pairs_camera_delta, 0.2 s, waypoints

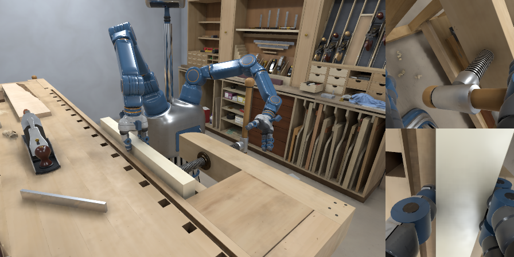R -222 57 893, -7 93 35, 76 -18 62, 37, tips 0 -19 122, 12 41 126, -16 40 126. L 294 38 1066, -47 72 -51, -68 -66 -32, 115, tips 0 71 116, 15 -71 117, -15 -71 117. Camera 1360, 1 -92 -39

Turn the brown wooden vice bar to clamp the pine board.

R: position x=+0 y=-6 z=-1 rotation rx=+0.0 ry=+0.1 rz=-0.3 grip=-14 thumb thumb_x=+0 thumb_y=+46 thumb_z=-41 index index_x=+0 index_y=-54 index_z=-24 middle middle_x=+3 middle_y=-54 middle_z=-24 | L: position x=-33 y=-16 z=+36 rotation rx=-0.1 ry=+0.5 rz=+0.4 thumb thumb_x=+0 thumb_y=+5 thumb_z=-3
